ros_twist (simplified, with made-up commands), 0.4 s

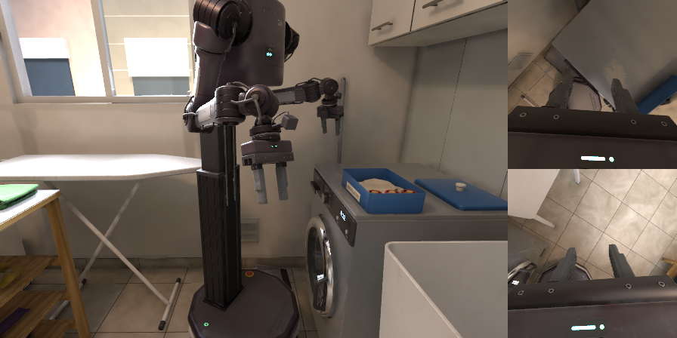R 321 -387 172, 27 -24 -93, -41 -90 11, 48. L 253 386 194, 7 23 -97, 95 -32 0, 57. Base. Camera 551 -881 407, -47 83 -30, 87 49 0

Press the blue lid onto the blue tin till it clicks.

right_twist: {linear: {x: -0.001, y: 0.001, z: 0.001}, angular: {x: 0.00, y: 0.00, z: 0.00}}
right_gripper: {position: 0.048}
left_twist: {linear: {x: -0.001, y: 0.001, z: 0.000}, angular: {x: 0.00, y: 0.00, z: 0.00}}
left_gripper: {position: 0.057}
cmd_vel: {linear: {x: 0.017, y: 0.018}, angular: {z: -0.607}}
